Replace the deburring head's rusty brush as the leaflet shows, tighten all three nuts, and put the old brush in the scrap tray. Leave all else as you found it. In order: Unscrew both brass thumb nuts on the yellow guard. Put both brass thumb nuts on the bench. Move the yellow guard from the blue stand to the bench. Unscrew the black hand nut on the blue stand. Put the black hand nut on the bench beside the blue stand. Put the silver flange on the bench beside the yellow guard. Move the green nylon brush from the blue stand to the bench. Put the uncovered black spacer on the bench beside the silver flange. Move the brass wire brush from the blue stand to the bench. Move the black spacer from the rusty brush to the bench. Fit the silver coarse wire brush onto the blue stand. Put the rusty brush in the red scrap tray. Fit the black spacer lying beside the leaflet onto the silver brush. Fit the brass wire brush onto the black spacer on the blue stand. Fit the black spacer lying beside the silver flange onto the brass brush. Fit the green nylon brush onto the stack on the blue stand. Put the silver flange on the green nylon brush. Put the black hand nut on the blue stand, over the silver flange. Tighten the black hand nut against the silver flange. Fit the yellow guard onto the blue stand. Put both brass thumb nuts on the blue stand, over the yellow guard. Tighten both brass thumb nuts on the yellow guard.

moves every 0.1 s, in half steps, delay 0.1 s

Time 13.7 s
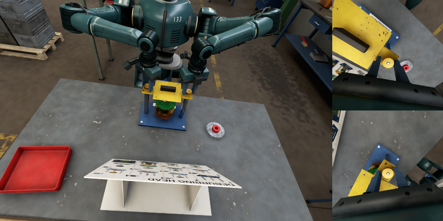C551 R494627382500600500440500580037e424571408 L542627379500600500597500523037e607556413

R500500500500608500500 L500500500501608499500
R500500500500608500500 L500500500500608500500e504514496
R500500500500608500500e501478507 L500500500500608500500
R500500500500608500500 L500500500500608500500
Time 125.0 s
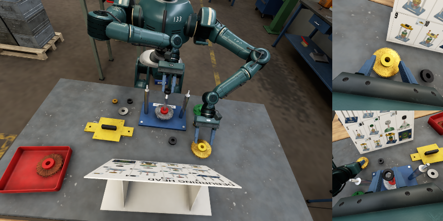C551 R518628379496570428400500506031e448574402 L565670336495570428400500506064e622599416

R500514500 L497520483
R500522500 L499512487500500500466
R500540500 L499506493
R500556500
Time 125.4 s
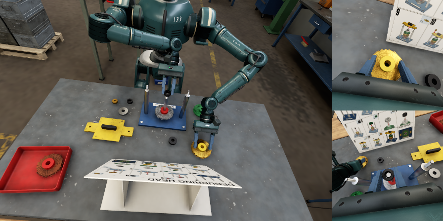C551 R518634378496570428400500506031e449576401 L565673333495570428400500507053e620601414

R500568500
R501574501
R501576501
R500576503
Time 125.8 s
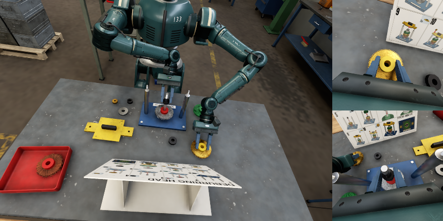C551 R518647378496570428400500506031e451582400 L565673334495570428400500507042e620601414

R500564503
R500546500
R500526500
hold
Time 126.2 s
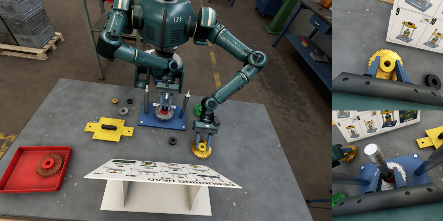C551 R518660378496570428400500505031e454590400 L565673334495570428400500507042e620601414

hold
R500502503501500501518
hold
hold
